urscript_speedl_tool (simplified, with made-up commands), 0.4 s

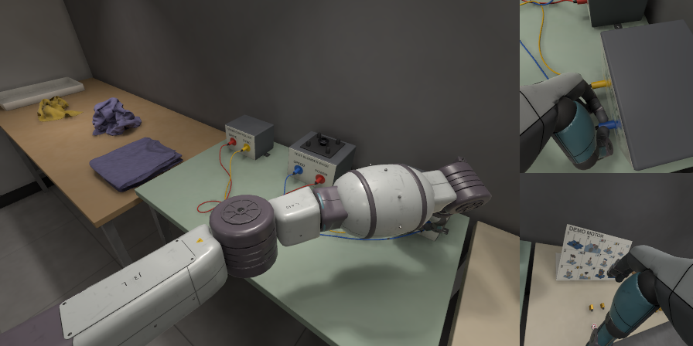R 453 214 108, 0 100 0, 96 0 28, 119, tips 21 -14 152, 30 130 154, 6 130 155. L 456 580 500, 59 80 6, 72 -49 -49, 0, tips 22 -45 133, 27 -71 136, 9 -56 79. Base. Camera 1485, -1 60 80, 100 1 0

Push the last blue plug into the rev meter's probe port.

right: speedl(in_tool([0.000, 0.000, 0.000, 0.00, 0.00, 0.00]), a=5)
right: rq_move(0)
right: set_thumb([0.000, 0.000, 0.000])
right: set_index([0.000, 0.000, 0.000])
right: set_middle([0.000, 0.000, 0.000])
left: speedl(in_tool([0.007, 0.001, 0.005, 0.00, 0.00, 0.00]), a=5)
left: rq_move(255)
left: set_thumb([0.000, 0.000, 0.000])
left: set_index([0.000, 0.000, 0.000])
left: set_middle([0.000, 0.000, 0.000])
set_base([0.000, 0.000, 0.000])
